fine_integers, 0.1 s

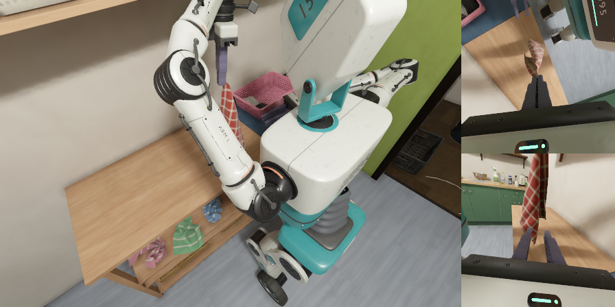R 339 -113 187, 36 91 -21, 93 -37 0, 30. L 379 64 436, 2 15 -99, -94 35 4, 2. Base. Camera -118 419 773, 54 -38 -75, -66 -75 -9
33920,-11283,18695,-16635,-11283,-13441,3044,37868,6448,43643,-17309,24991,1680,219,0,0,0

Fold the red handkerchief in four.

33919,-11284,18696,-16635,-11282,-13439,3044,37865,6452,43651,-17307,24993,1681,516,0,-1,1
